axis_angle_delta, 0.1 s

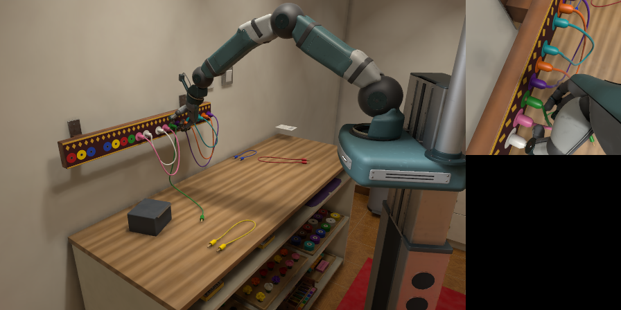R 729 -248 1118, 76 26 -59, -34 -62 -71, 16, tips 17 25 106, 17 69 107, 7 44 74. Base. Camera 343 984 1506, 12 -92 -37, -99 -13 0

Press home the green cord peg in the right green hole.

position: 1.1 -0.6 0.1; rotation: -0.16 -0.98 0.12 0.2; gripper: 1.7; thumb: 0.0 0.0 0.1; index: 0.0 -0.1 0.0; middle: 0.0 0.0 0.0
base: 0.0 0.0 0.0
